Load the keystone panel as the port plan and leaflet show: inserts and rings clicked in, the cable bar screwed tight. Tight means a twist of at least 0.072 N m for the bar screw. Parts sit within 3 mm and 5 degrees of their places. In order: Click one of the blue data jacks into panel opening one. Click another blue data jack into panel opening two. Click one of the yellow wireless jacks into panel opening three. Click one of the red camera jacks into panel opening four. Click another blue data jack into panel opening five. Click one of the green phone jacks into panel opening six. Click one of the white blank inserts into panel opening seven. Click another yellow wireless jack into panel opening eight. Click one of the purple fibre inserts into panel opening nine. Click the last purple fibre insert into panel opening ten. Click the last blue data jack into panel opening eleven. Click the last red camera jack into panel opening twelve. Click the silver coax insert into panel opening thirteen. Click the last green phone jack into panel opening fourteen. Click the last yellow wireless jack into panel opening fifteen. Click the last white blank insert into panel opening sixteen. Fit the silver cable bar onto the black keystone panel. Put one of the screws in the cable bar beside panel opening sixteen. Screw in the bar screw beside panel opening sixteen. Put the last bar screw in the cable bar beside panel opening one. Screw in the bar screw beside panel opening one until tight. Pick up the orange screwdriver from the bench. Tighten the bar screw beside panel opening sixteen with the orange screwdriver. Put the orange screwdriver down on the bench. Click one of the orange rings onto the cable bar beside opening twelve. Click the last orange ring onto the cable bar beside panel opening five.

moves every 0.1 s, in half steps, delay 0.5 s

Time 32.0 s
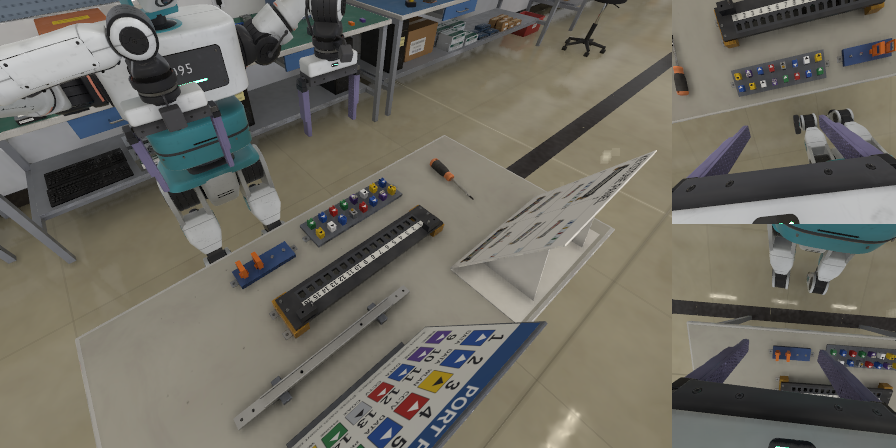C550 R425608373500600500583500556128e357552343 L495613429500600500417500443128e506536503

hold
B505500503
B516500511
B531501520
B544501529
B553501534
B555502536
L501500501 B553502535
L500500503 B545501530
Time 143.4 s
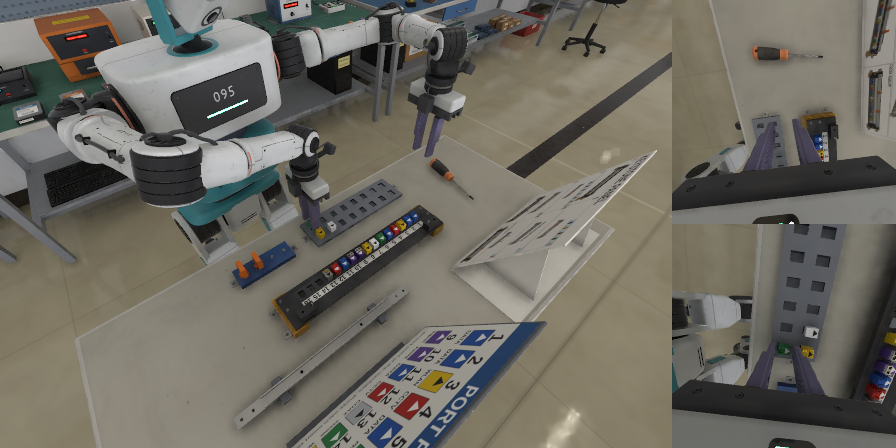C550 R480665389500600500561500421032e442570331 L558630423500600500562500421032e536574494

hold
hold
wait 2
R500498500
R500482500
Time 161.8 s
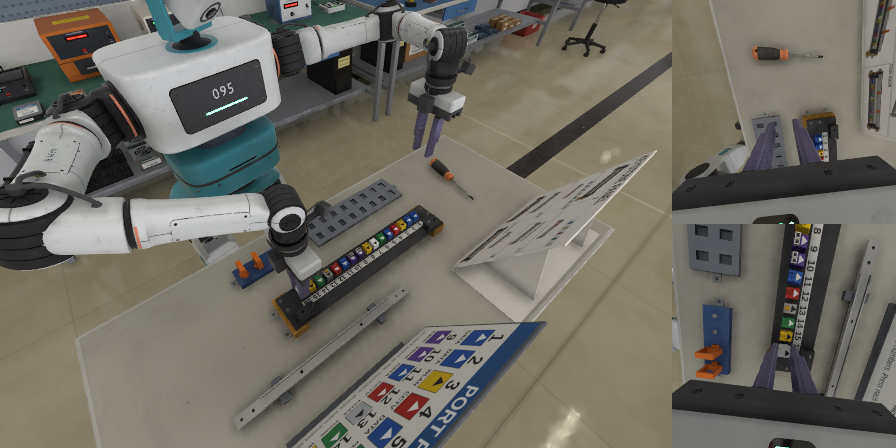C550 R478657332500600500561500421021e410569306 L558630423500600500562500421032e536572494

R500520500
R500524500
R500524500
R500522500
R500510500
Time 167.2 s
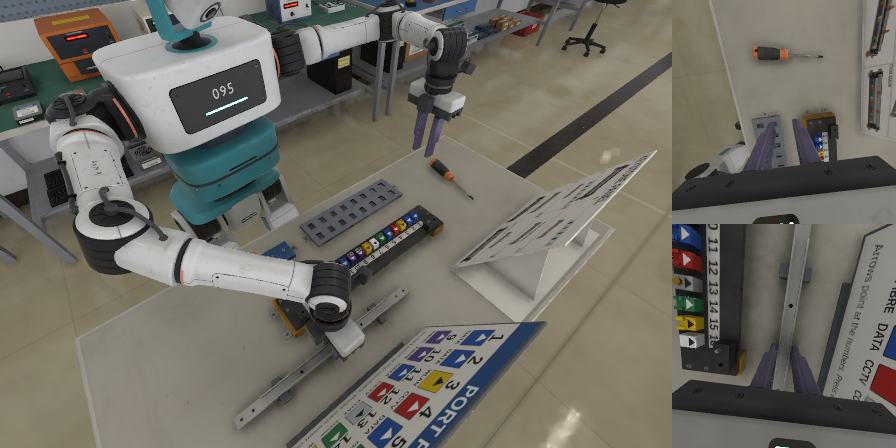C550 R496670303500600500561500421025e424583313 L558630423500600500562500421032e536572494

R501424501
R505426509e499458501
R510440520e507462507
R523464544
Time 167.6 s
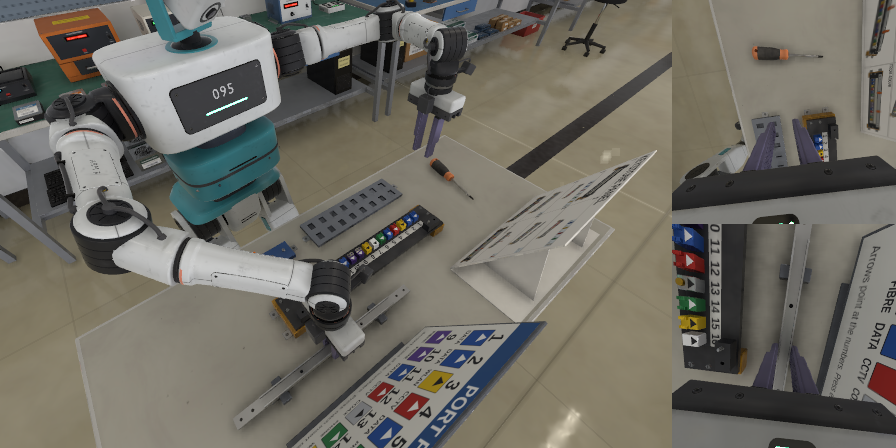C550 R496668303500600500561500421022e424582313 L558630423500600500562500421032e536572494

R536486565
R543496579
R548498588
R551500591
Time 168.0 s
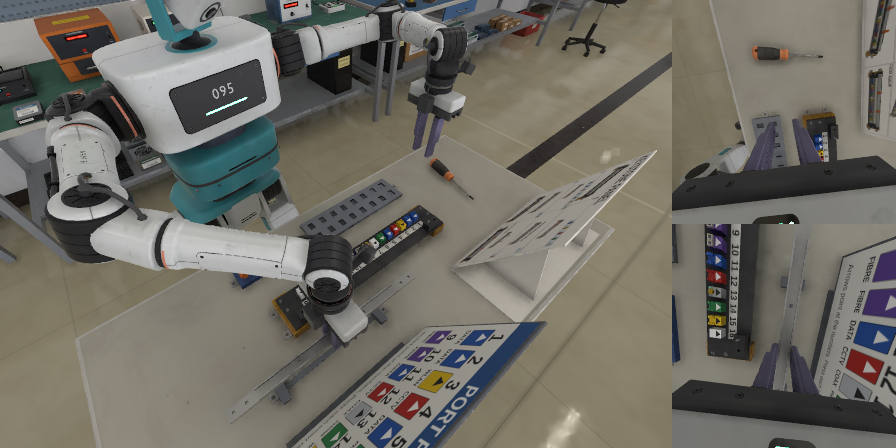C550 R497654304500600500561500421022e423575312 L558630423500600500562500421032e536572494

R551500591
R550500589
R548500588
R541502576
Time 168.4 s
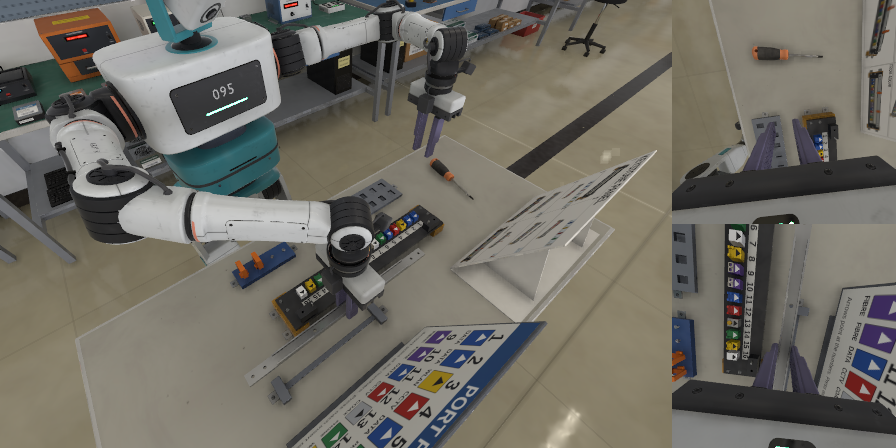C550 R505650319499600500561500421022e429572317 L558630423500600500562500421032e536572494

R533504562
R522514537
R510522518
R504516504
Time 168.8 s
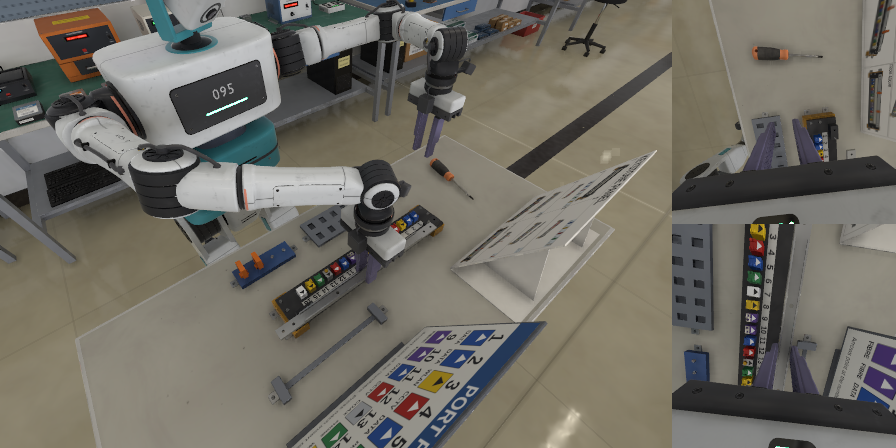C550 R516650339499600500561500421022e441573329 L558630423500600500562500421032e536572494

hold
hold
hold
R499504499
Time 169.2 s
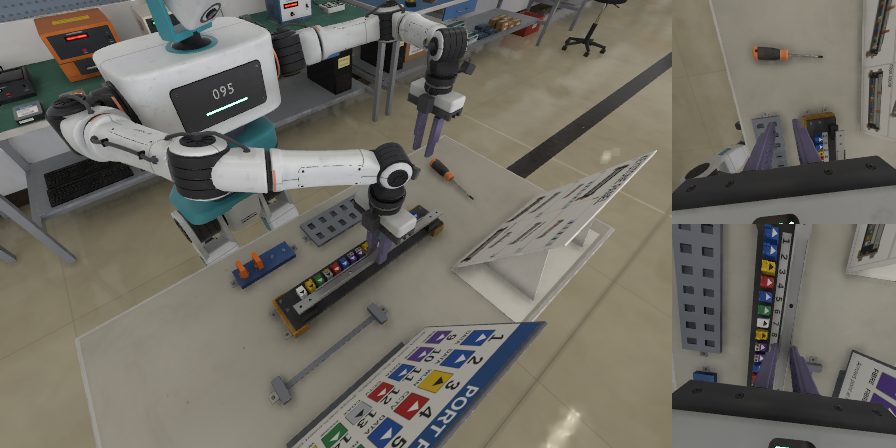C550 R522651351499600500561500421022e448575340 L558630423500600500562500421032e536572494

R497510500
R499514501
R500512500
R500512500
R500512500
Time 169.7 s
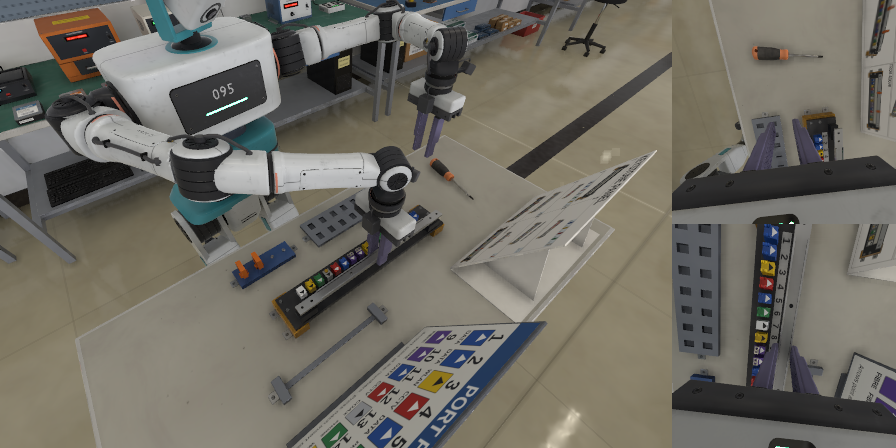C550 R522654351500600500561500421022e449576340 L558630423500600500562500421032e536572494

R500508500
hold
hold
R500504500500500500510
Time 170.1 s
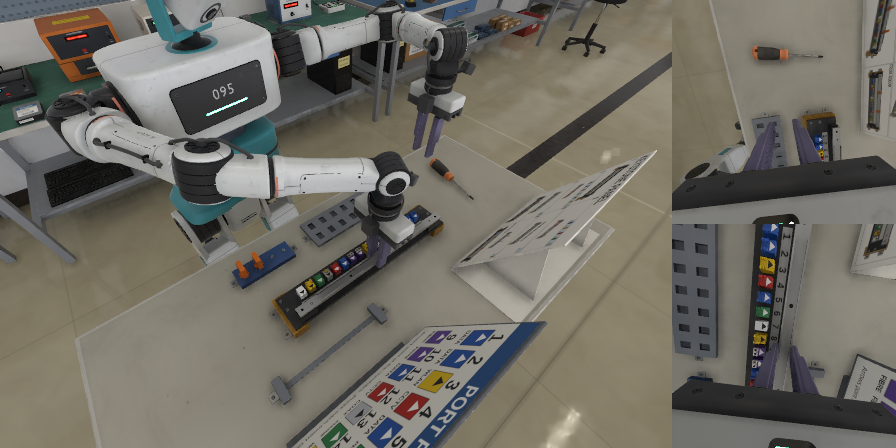C550 R522657351500600500561500421022e449578340 L558630423500600500562500421032e536572494

hold
hold
hold
R499488501
R499468501
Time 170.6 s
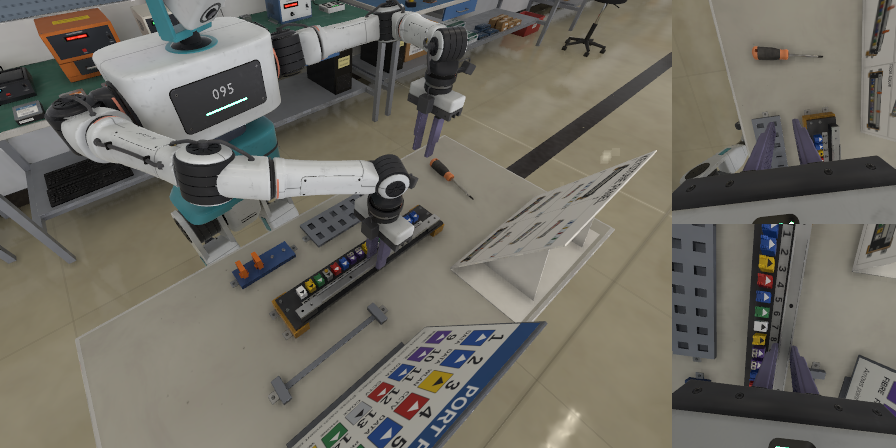C550 R522658351500600500561500421022e449579340 L558630423500600500562500421032e536572494

R486456502500500500490
R464460505
R439472509
R414488515
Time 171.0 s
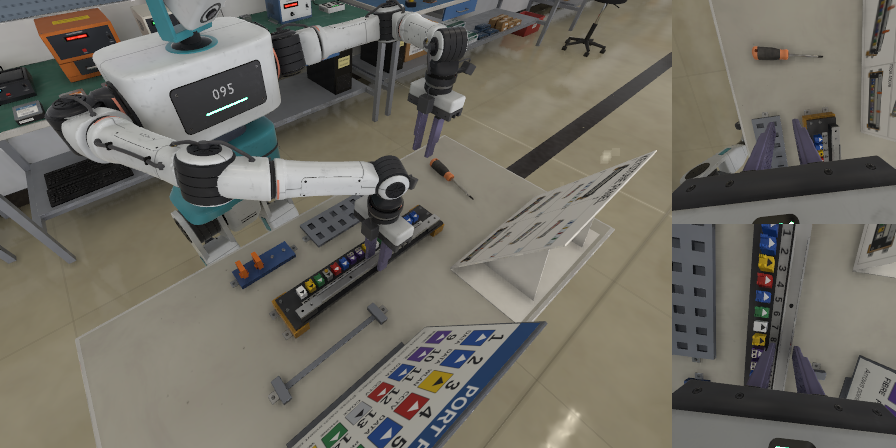C550 R522658351500600500561500421032e449579340 L558630423500600500562500421032e536572494

R398498518e439468434
R391502519e438470442
R390502517e435474448
R390502517
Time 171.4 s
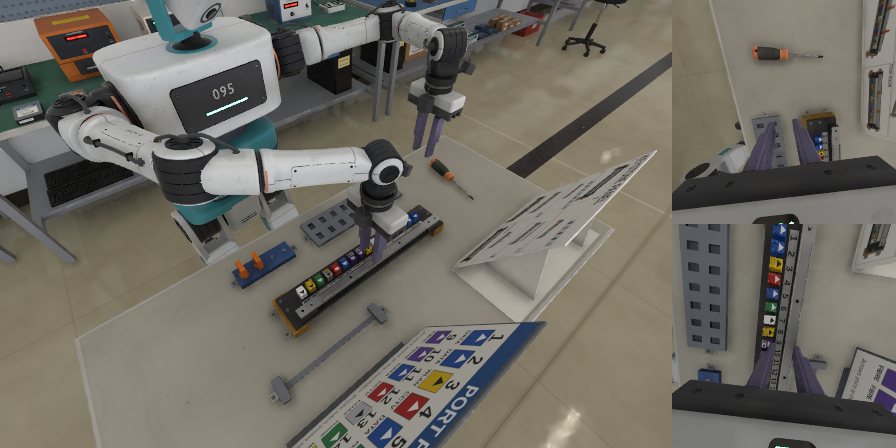C550 R517650352500600499561499421031e446573335 L558630423500600500562500421032e536572494

R391500519
R391502519
R395504518
R400506517
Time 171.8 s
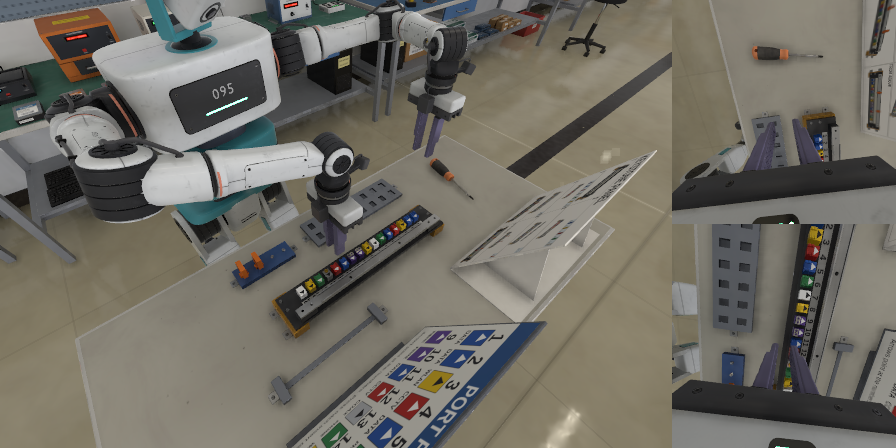C550 R494649356501600499562499421022e432566321 L558630423500600500562500421032e536572494

R420520512
R448542508
R474556504
R491552502e513522499
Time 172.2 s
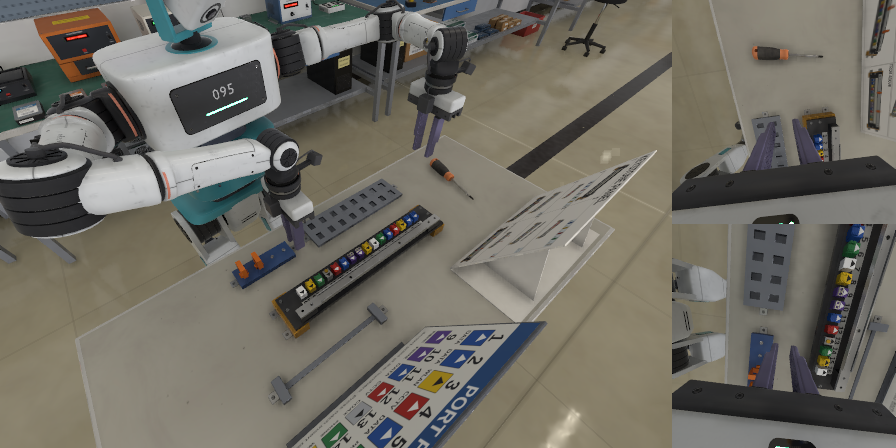C550 R471649360501600500562499421022e418561312 L558630423500600500562500421032e536572494

R499536501
hold
hold
hold
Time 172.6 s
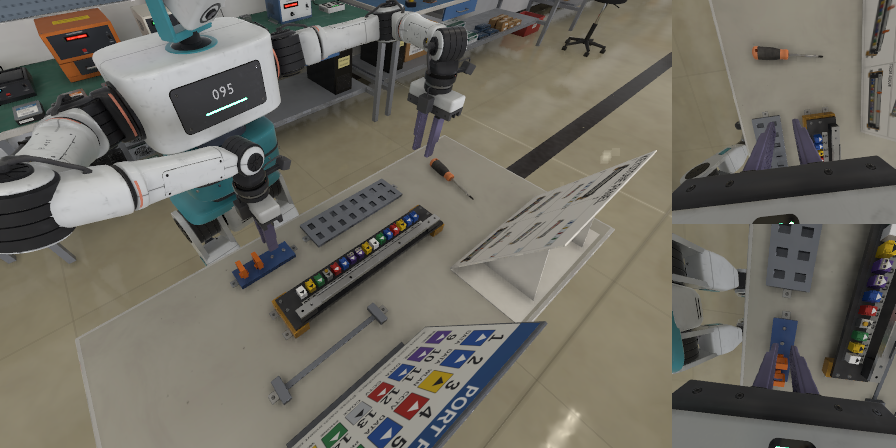C550 R456656362500600500561500421022e410563307 L557630423500600500562500421032e536572494

R500500500
R500504500
R500516497
R500530497
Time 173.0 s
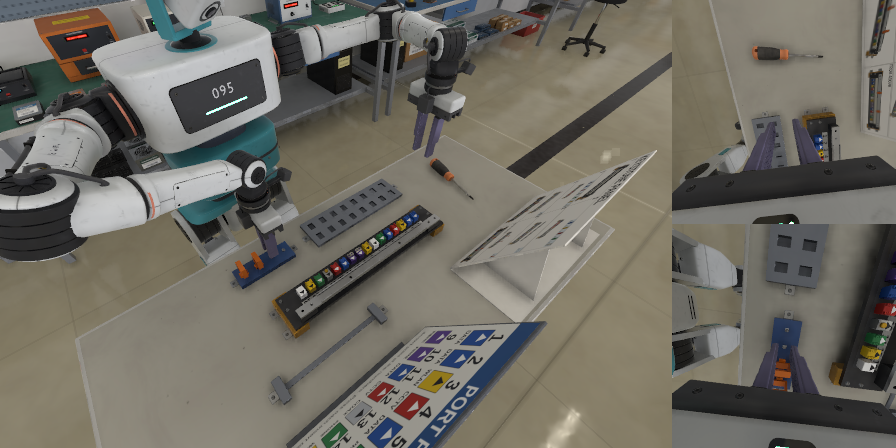C550 R455662362500600500561500421022e412566307 L558630423500600500562500421032e536572494

R499530499
R500522500500500500478
R500512500
hold
hold
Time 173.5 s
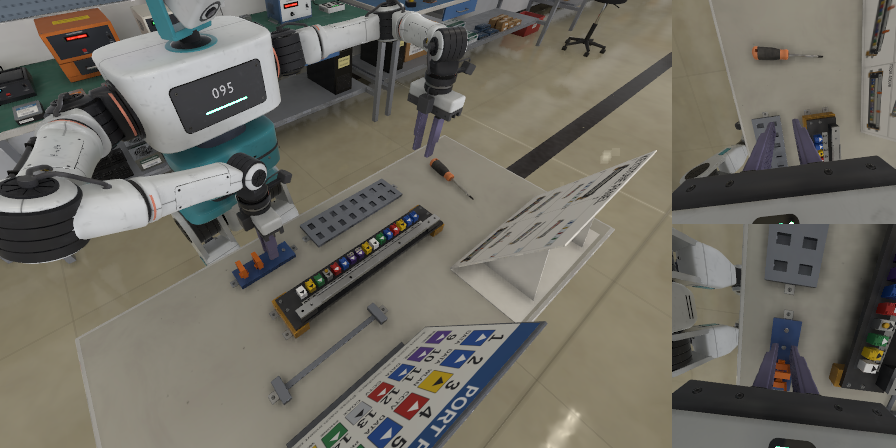C550 R455664362500600500562500421022e413567307 L558630423500600500562500421032e536572494

hold
hold
R500498500
R500486500
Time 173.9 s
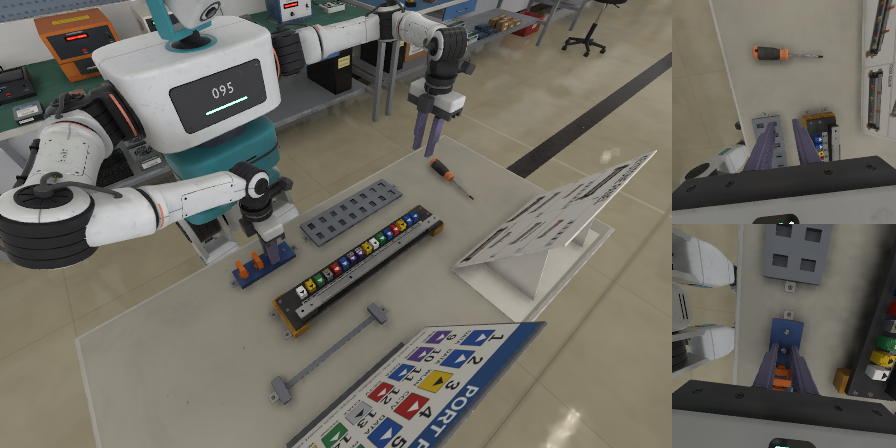C550 R455668362499600500562500421022e414570307 L558630423500600500562500421032e536572494

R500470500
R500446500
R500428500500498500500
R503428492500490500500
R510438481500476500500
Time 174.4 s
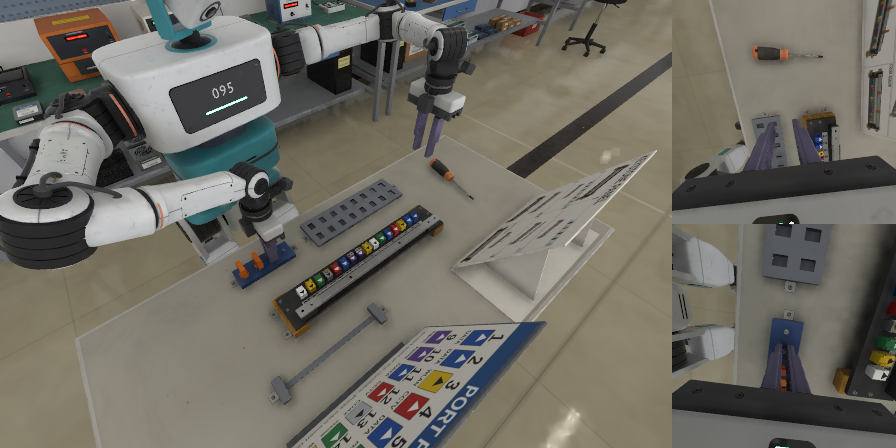C550 R455668362500600500562500421008e414570307 L558630423500600500562500421032e536572494

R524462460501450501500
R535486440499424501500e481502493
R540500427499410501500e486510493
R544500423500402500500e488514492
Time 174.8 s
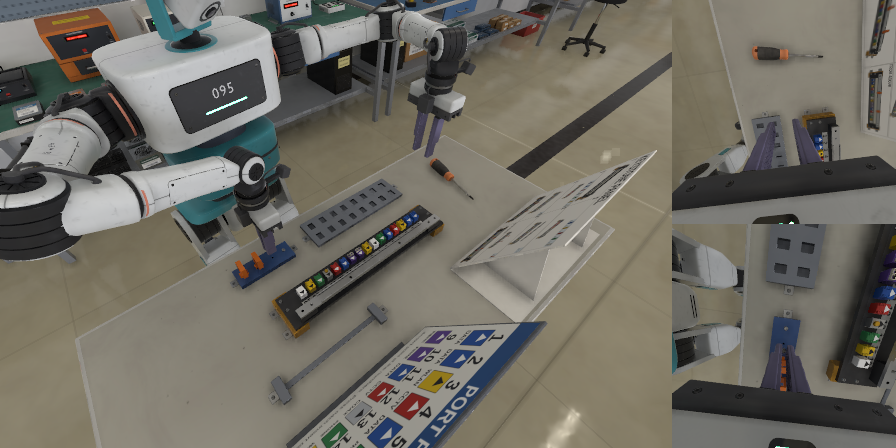C550 R455657362500600500562500422009e410564307 L558630423500600500562500421032e536572494

R544500423500400500500e491516492
R543500422499398499500e499518496
R545500421499398499500e503518497
R543500422499400499500e507518499
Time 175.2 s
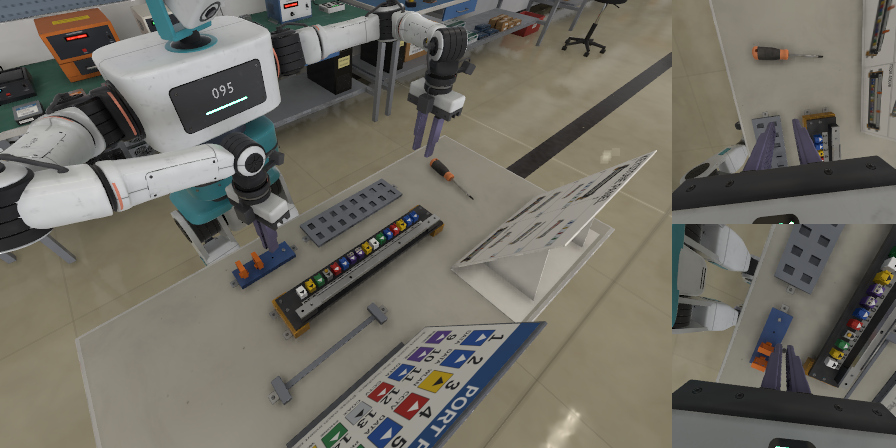C550 R460648353500600500586500449008e405561306 L558630423500600500562500421032e536572494

R540502430499408499500e513514502
R535504440499422499500
R524514460499448499500
R513522481497472497500
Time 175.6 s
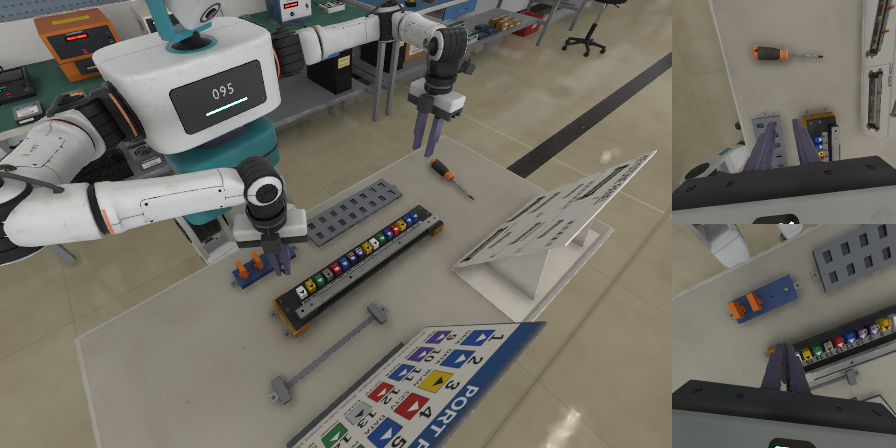C550 R468648339499600501599500512008e404565304 L558630423500600500562500421032e536572494

R505516493
R500506497
R500500500499500501500
hold
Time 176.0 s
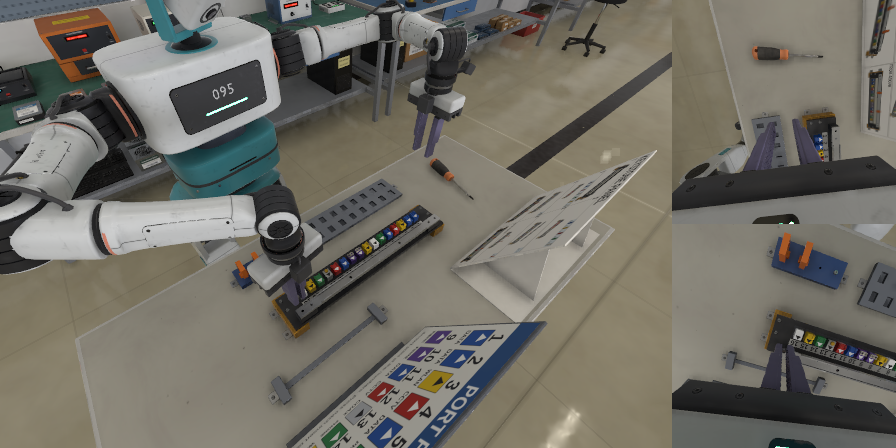C550 R478649321500600501563499578008e406569304 L558630423500600500562500421032e536572494

hold
R499504499
R499510499
R497514500
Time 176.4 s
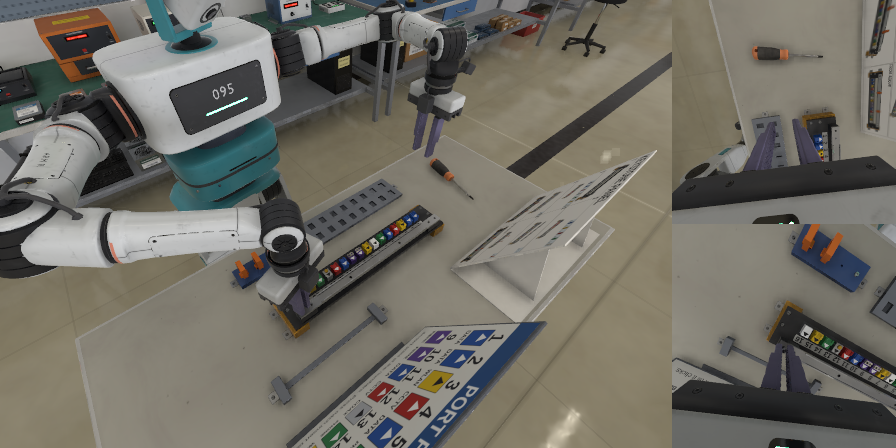C550 R480652318501600500552500585008e407571304 L558630423500600500562500421032e536572494

R500512500
R500512500
R500512500
R500508500
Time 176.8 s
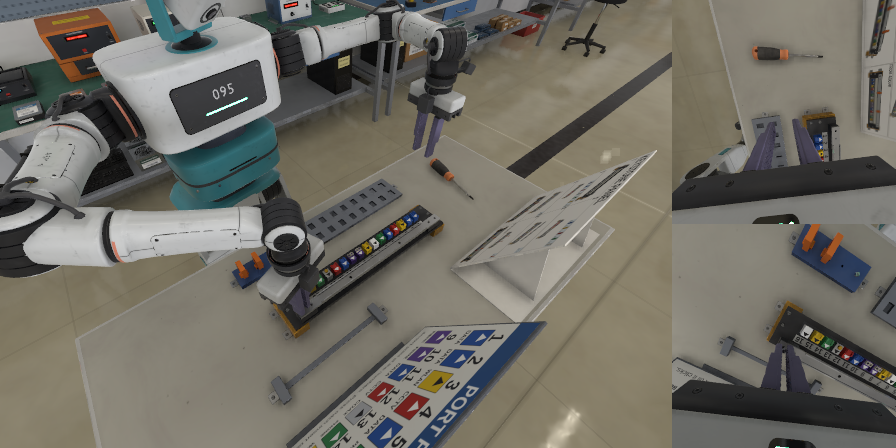C550 R480652318500600499552500585008e407571305 L558630423500600500562500421032e536572494

hold
hold
hold
R499506499500546500500
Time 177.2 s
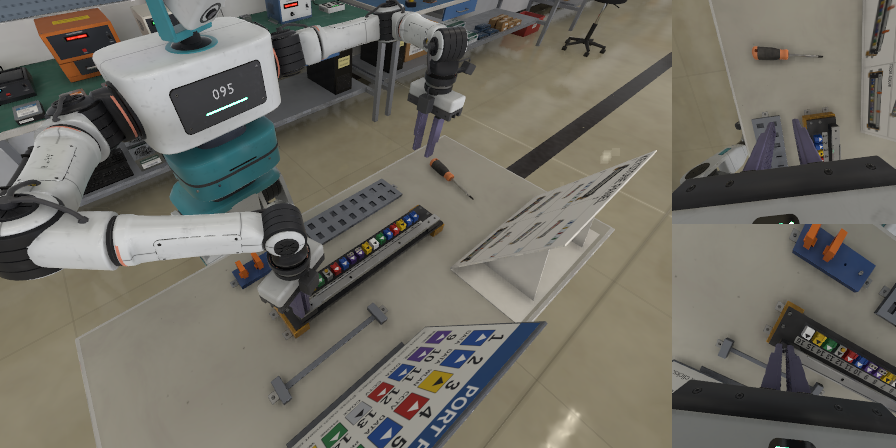C550 R480654318500600500552500585008e408572305 L558630423500600500562500421032e536572494

R499506499501594499500
R499506499501610499500e500496500
R499506499501612501500
R499506499501612501500
R499506499500612500500e501492501
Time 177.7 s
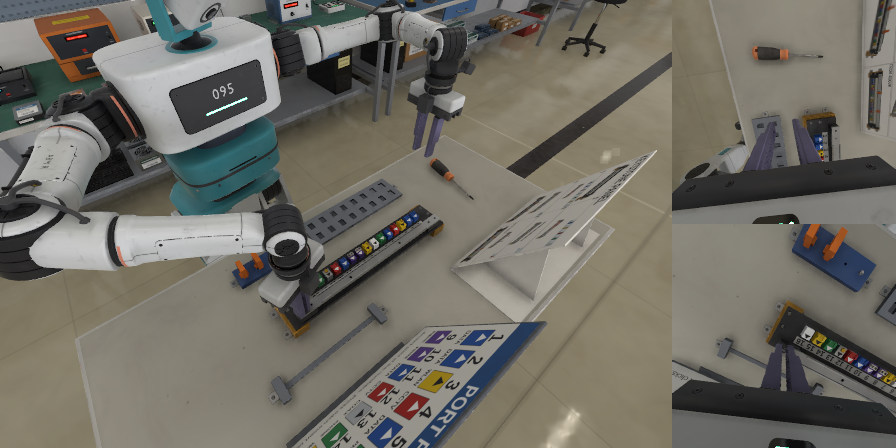C550 R480655318500600499552500585008e408572305 L557630423500600500562500421032e536572494

R499506499500612500500
R499506499500612500500
R499506499500612500500
R499506499500612500500e503488503
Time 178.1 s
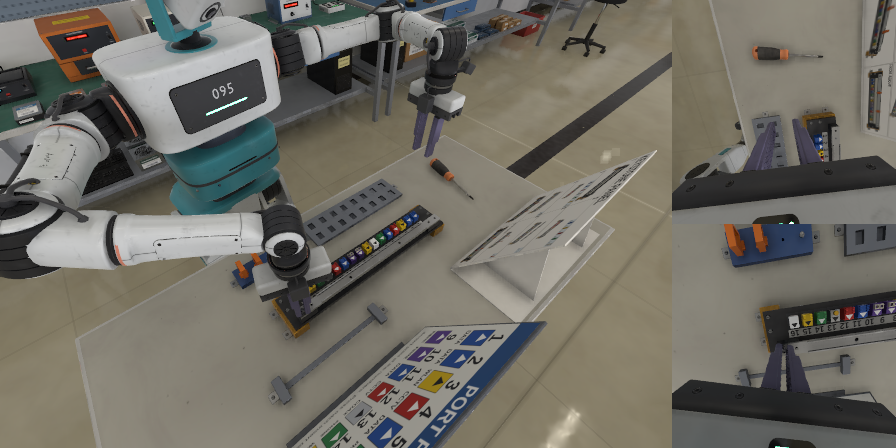C550 R480655318501600500593499536008e408571305 L557630423500600500562500421032e536572494

R499506499501612501500
R499506499501612501500
R499506499500612500500
R499506499499612501500
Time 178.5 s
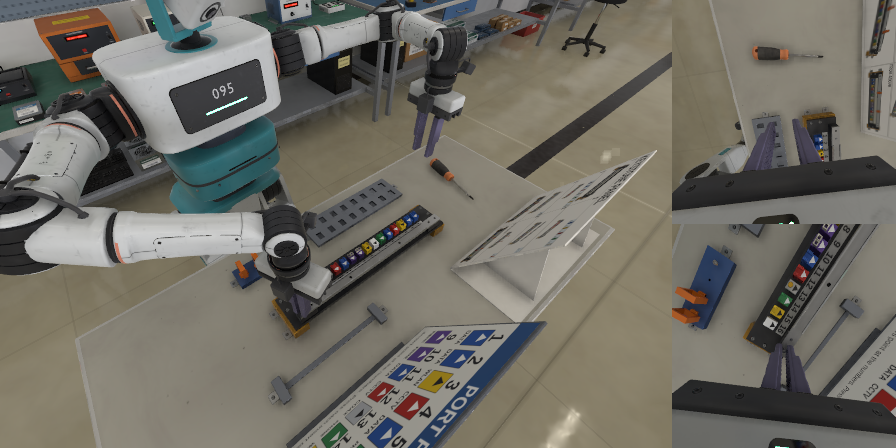C550 R480655318500600500583500445008e408570305 L557630423500600500562500421032e536572494

R499506499500612500500
R499506499500612500500e503488503
R499506499500612500500
R499506499501612501500
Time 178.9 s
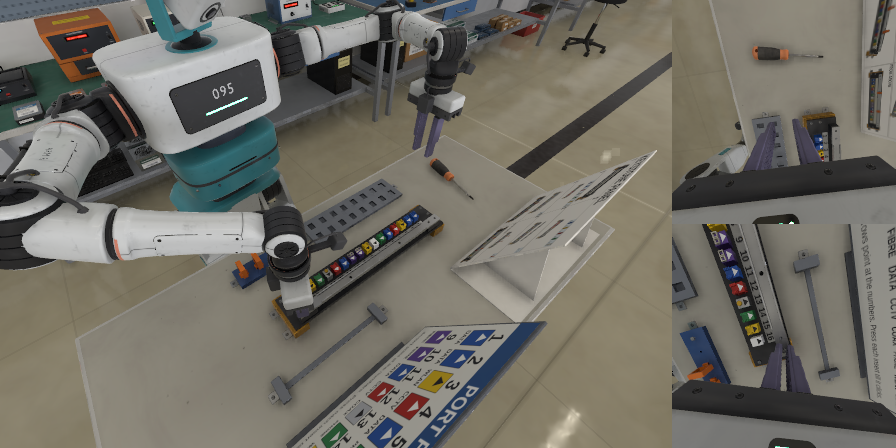C550 R480655318500600501514501401008e408568305 L558630423500600500562500421032e536572494

R499506499501612501500
R499506499501612501500
R499504499499612501500e509484508
R499504499499612501500
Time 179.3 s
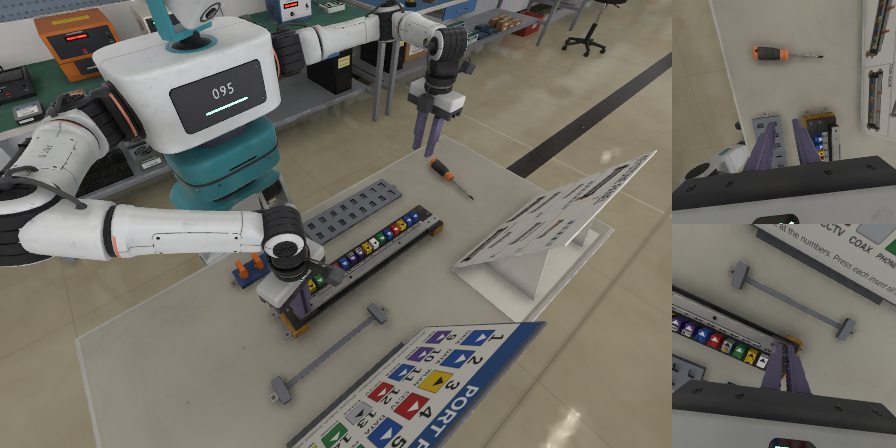C550 R480655318501600500435501424008e409566306 L558630423500600500562500421032e536572494

R499504499500612500500
R499504499501604501510
R499504499501566501506
hold
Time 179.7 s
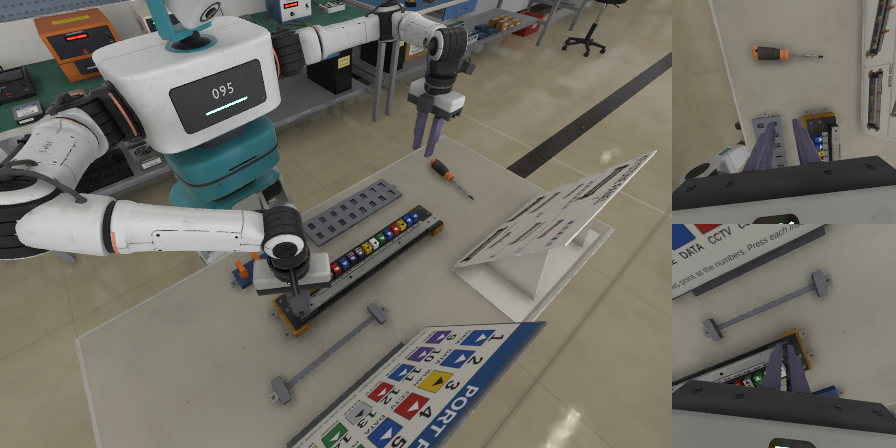C550 R480655318501600501400501498008e409564306 L557630423500600500562500421032e536572494

hold
hold
R500502500
R500502500500492500500
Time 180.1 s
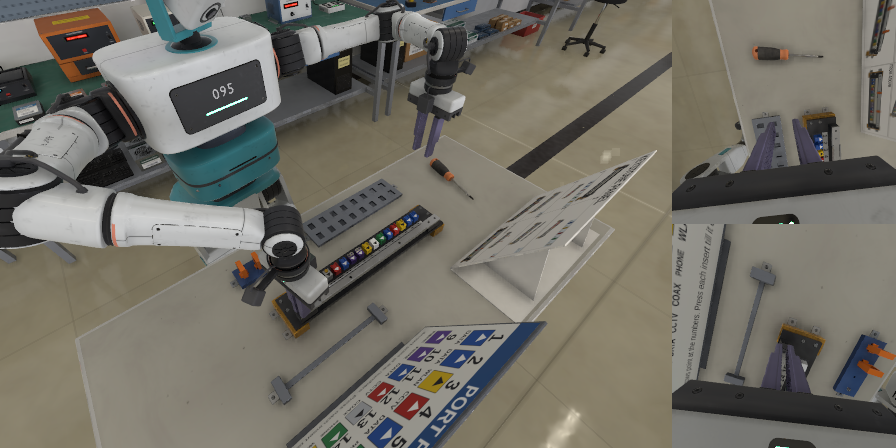C550 R480655318501600500430500572008e410561308 L557630423500600500562500421032e536572494

R500502500500452500500
R500502500500406500500e497508497
R500502500500386500500
R500502500500384500500
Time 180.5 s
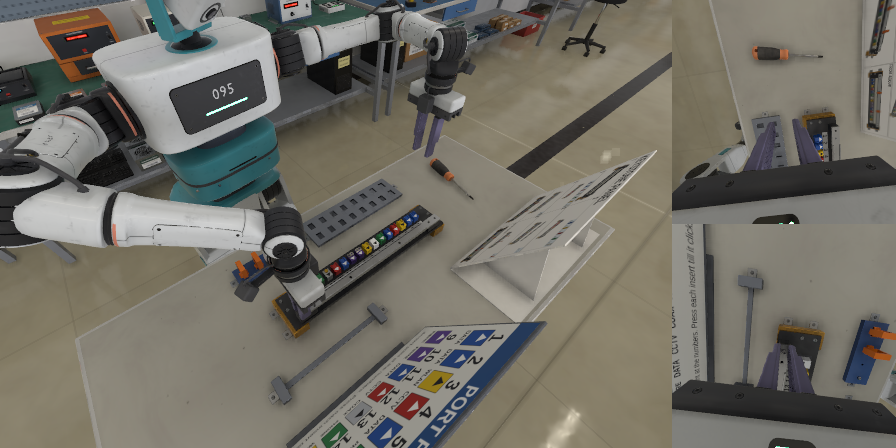C550 R480655318500600500438500579014e410560308 L558630423500600500562500421032e536572494

R500502500500384500500
R501502501500382500500
R501502501500382500500e497510497
R500502500500382500500
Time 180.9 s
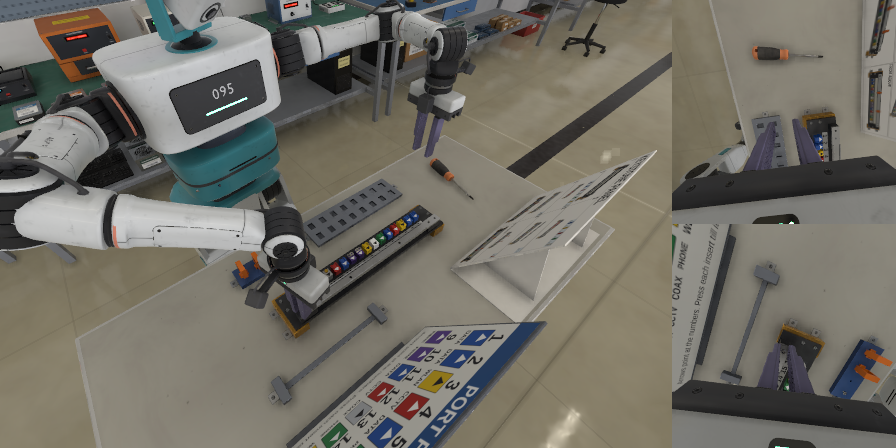C550 R480655318500600500414500551014e410561307 L557630423500600500562500421032e536572494

R499502501500382500500
R499502501500384500500
R500502500500384500500e495508497
R500502500500382500500
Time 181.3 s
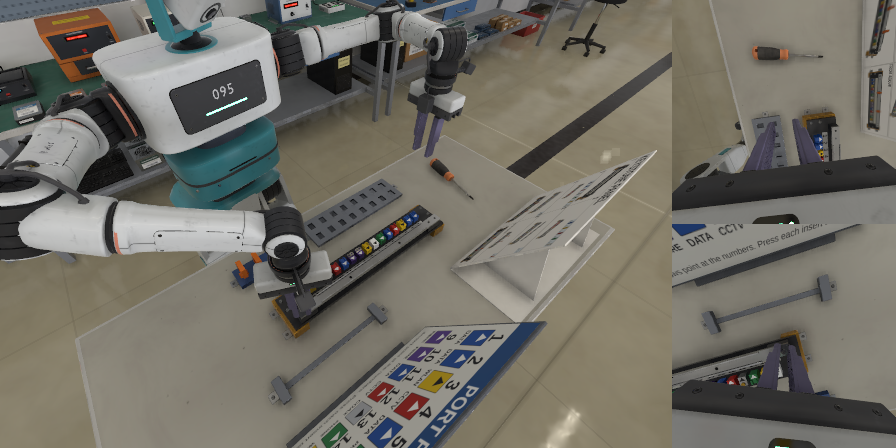C550 R480655318500600500406500466014e409565306 L558630423500600500562500421032e536572494

R499502499500382500500
R499502499500384500500
R501502499500384500500e503504500
R500502500500382500500
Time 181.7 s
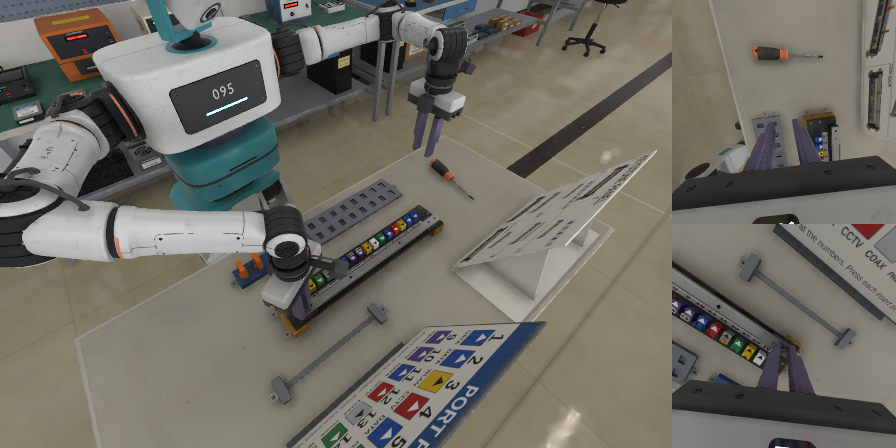C550 R480655318500600500468500405014e409567306 L558630423500600500562500421032e536572494

R501502499500382500500
R499502499500382500500
R500502497500384500500
R501502499500384500500e500502500
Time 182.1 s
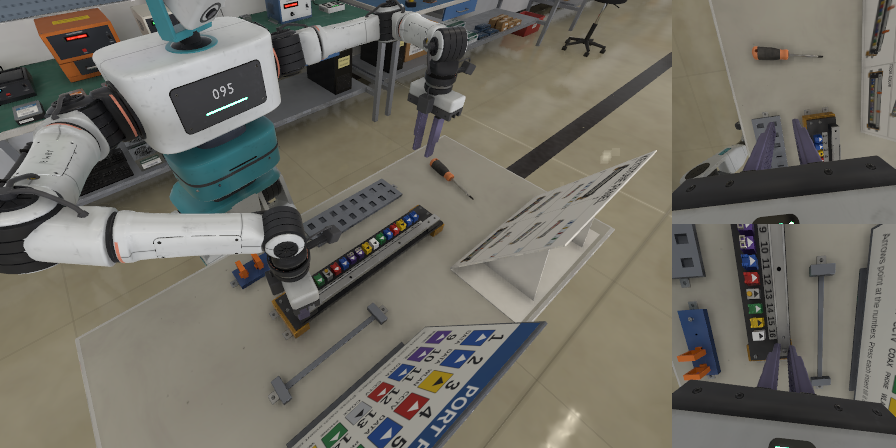C550 R480655318500600500544500410014e408569305 L558630423500600500562500421032e536572494

R500502500499382499500
R500502500499382499500
R501502499499384501500
R501502499499392501486
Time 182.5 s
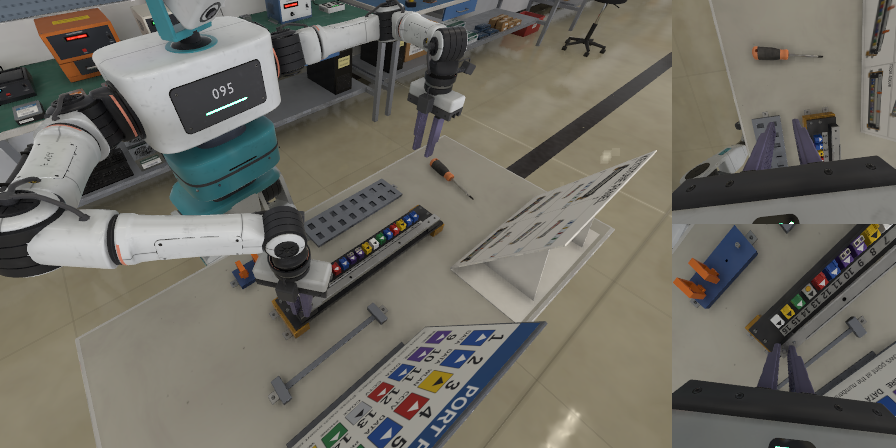C550 R480655318500600500599500489014e408571305 L558630423500600500562500421032e536572494

R500502497500432500500
R499502499500476500500
hold
hold
